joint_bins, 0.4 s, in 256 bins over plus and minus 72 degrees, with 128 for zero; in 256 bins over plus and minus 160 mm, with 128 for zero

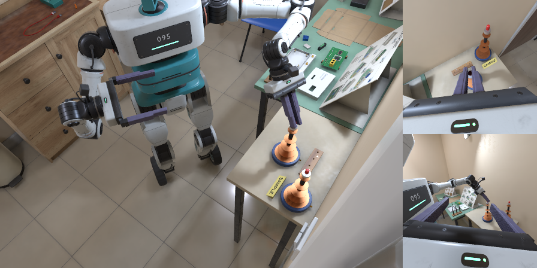R joints 29 23 9 123 -69 88 -14, 368 -91 396, 3 100 -7, 97 -5 -24, 128. L joints 84 66 -76 119 -120 81 62, 539 320 222, 58 10 -81, 16 -99 0, 11. Torso joints 393. Base. Camera 1034 -142 1074, -56 14 -82, 36 93 -8

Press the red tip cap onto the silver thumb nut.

128 128 128 128 128 128 128 255 128 128 128 128 128 128 128 61 128 128 128 128
